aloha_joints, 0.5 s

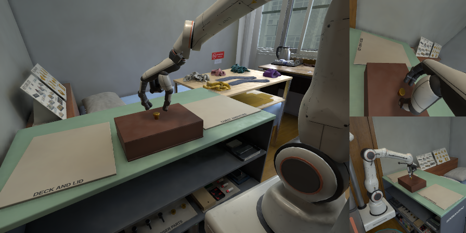R joints -5 -3 115 26 49 -76, 564 155 145, 3 4 -100, 71 70 5, 51, tips 21 30 177, 34 103 179, 9 103 178, -14 58 90, -31 56 83. Torso joints 413. Base. Camera -72 372 419, 81 -38 -44, -44 -90 -5
[-0.085, -0.048, 2.009, 0.448, 0.851, -1.323, 0.38, 0.021, 0.030, 0.177, 0.034, 0.103, 0.179, 0.009, 0.103, 0.178, -0.014, 0.058, 0.090, -0.031, 0.056, 0.083, 0.413, 0.000, 0.000, 0.000]

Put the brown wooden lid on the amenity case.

[-0.070, -0.187, 1.942, 0.278, 1.064, -1.238, 0.44, 0.021, 0.026, 0.177, 0.034, 0.106, 0.179, 0.009, 0.107, 0.178, -0.014, 0.057, 0.094, -0.030, 0.056, 0.085, 0.413, 0.000, 0.000, 0.000]
